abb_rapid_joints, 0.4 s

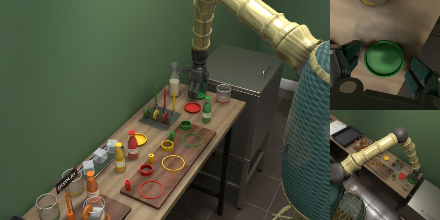R joints 119 40 -38 91 39 -28 -63, 455 -824 858, 0 0 -100, -42 -91 0, 102. Torso joints 793. Base. Camera 463 911 1946, 8 -82 -57, -100 -9 0
MoveAbsJ [119.1,40.2,-38.3,90.7,39.4,-27.6,-62.6], vmax, fine, tool0;
g_MoveTo 101.9;
Set_torso [792.7];
Set_base [0.0,0.0,0.0];

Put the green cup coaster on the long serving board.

MoveAbsJ [119.0,40.2,-38.3,90.6,39.5,-27.7,-62.3], vmax, fine, tool0;
g_MoveTo 71.3;
